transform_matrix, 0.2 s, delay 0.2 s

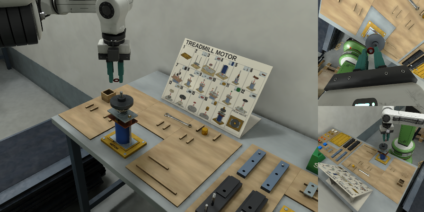R 616 19 266, 0 0 -100, 71 -70 0, 21. Base. Camera 112 -620 686, 63 56 -55, 68 -73 3
matrix: 0.704 0.710 0.001 0.616 0.710 -0.704 0.004 0.019 0.003 -0.002 -1.000 0.266; gripper: 0.021
base: 0.000 0.000 0.000

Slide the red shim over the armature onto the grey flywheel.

matrix: 0.704 0.710 0.001 0.618 0.710 -0.704 0.000 0.000 0.001 0.001 -1.000 0.260; gripper: 0.017
